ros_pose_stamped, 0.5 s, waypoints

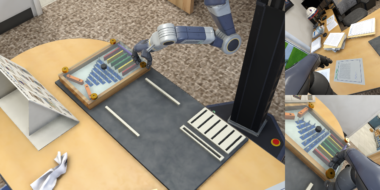R 274 -394 74, 0 0 -100, -8 -100 0, 36, tips 15 22 124, 24 72 125, 6 73 125, -10 41 63, -21 39 57. L 371 335 413, 0 0 -100, -100 0 0, 96, tips 15 12 123, 21 -106 124, 4 -106 125, -13 -107 122, -28 -104 102. Base. Camera 1179 297 1189, -52 -40 -76, -58 82 -4
right_pose: {position: {x: 0.2742, y: -0.3940, z: 0.0740}, orientation: {x: 0.999, y: -0.040, z: -0.001, w: 0.001}}
right_gripper: {position: 0.0356}
right_thumb: {thumb_x: 0.0147, thumb_y: 0.0216, thumb_z: 0.1244}
right_index: {index_x: 0.0238, index_y: 0.0716, index_z: 0.1250}
right_middle: {middle_x: 0.0064, middle_y: 0.0729, middle_z: 0.1250}
right_ring: {ring_x: -0.0102, ring_y: 0.0415, ring_z: 0.0628}
right_little: {little_x: -0.0214, little_y: 0.0394, little_z: 0.0575}
left_pose: {position: {x: 0.3706, y: 0.3347, z: 0.4131}, orientation: {x: 0.707, y: -0.707, z: 0.000, w: 0.002}}
left_gripper: {position: 0.0960}
left_thumb: {thumb_x: 0.0150, thumb_y: 0.0120, thumb_z: 0.1231}
left_index: {index_x: 0.0211, index_y: -0.1056, index_z: 0.1242}
left_middle: {middle_x: 0.0040, middle_y: -0.1062, middle_z: 0.1253}
left_ring: {ring_x: -0.0125, ring_y: -0.1069, ring_z: 0.1215}
left_little: {little_x: -0.0281, little_y: -0.1044, little_z: 0.1022}
base: {forward: 0.0000, left: 0.0000, turn_left: 0.000}

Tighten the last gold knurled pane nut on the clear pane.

right_pose: {position: {x: 0.2853, y: -0.3815, z: 0.1229}, orientation: {x: 1.000, y: 0.011, z: 0.000, w: 0.000}}
right_gripper: {position: 0.0727}
right_thumb: {thumb_x: 0.0146, thumb_y: 0.0000, thumb_z: 0.1245}
right_index: {index_x: 0.0238, index_y: 0.0938, index_z: 0.1253}
right_middle: {middle_x: 0.0063, middle_y: 0.0937, middle_z: 0.1252}
right_ring: {ring_x: -0.0101, ring_y: 0.0403, ring_z: 0.0653}
right_little: {little_x: -0.0208, little_y: 0.0388, little_z: 0.0596}
left_pose: {position: {x: 0.3707, y: 0.3343, z: 0.4131}, orientation: {x: 0.707, y: -0.707, z: -0.001, w: 0.002}}
base: {forward: -0.0002, left: 0.0000, turn_left: 0.000}
